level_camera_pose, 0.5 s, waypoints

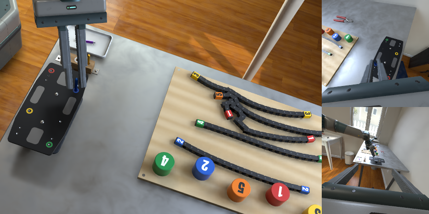R -464 596 704, 87 30 -40, -38 -12 -92, 128. L -26 757 528, 16 82 -55, -96 1 -27, 15. Camera 839, 16 83 53, 98 -19 0
R384649426587530460462488408128 L494689382516582445404501473015

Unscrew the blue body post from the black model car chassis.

L494690382479582447407500538015
